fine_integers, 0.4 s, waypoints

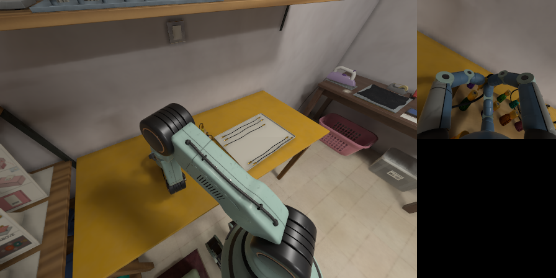R 579 120 120, 100 -9 -3, -9 -99 7, 4, tips 0 -12 130, 8 7 131, -5 7 130. Base. Head -34 49. Camera 38 166 713, 55 -37 -75, -56 -83 0
57914,11965,12009,21715,-208,21107,425,0,-1216,13015,770,652,13070,-453,675,13015,0,0,0,-5945,8515

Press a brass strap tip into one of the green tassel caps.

57910,11964,11737,21720,-203,21102,0,0,-148,12367,-526,-323,11866,572,-314,11916,-7,9,-1,-5770,8497
